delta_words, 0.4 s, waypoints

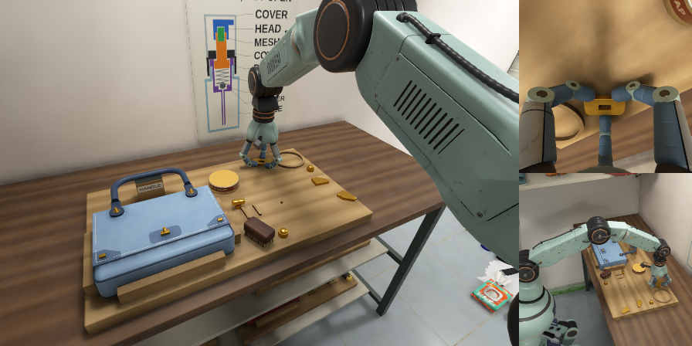R 23 435 695, 0 100 0, -78 0 62, 33, tips 0 -24 131, 17 7 132, -27 15 132. Base. Camera 462, 2 56 83, 100 -4 0

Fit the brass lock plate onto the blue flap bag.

R left 2 up 8 near 6 ccw 1 close 16t500502499i494499497m508496498 B500500500
